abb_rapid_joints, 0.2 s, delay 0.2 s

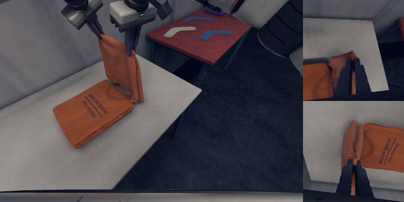R joints 103 2 -82 62 -89 83 -163, 575 80 323, 26 24 -93, -70 72 -1, 8. L joints 107 30 -100 63 -96 68 85, 722 234 321, 55 1 -83, 63 -65 41, 8. Torso joints 400. Base. Head 0 52. Camera 146 0 563, 62 0 -78, 0 -100 0
T_ROB_R: MoveAbsJ [102.6,1.7,-82.3,61.9,-89.0,83.1,-162.9], vmax, fine, tool0;
T_ROB_R: g_MoveTo 7.8;
T_ROB_L: MoveAbsJ [107.2,29.6,-100.2,63.1,-95.5,67.6,85.2], vmax, fine, tool0;
T_ROB_L: g_MoveTo 7.8;
Set_torso [400.3];
Set_base [0.0,0.0,0.0];
Set_head [0.1,51.7];

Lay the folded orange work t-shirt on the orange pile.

T_ROB_R: MoveAbsJ [102.2,-2.1,-82.3,63.0,-88.0,83.8,-157.9], vmax, fine, tool0;
T_ROB_R: g_MoveTo 4.2;
T_ROB_L: MoveAbsJ [107.5,37.9,-99.5,70.8,-93.5,69.3,83.3], vmax, fine, tool0;
T_ROB_L: g_MoveTo 6.0;
Set_base [-0.1,0.0,0.0];
Set_head [0.0,51.7];
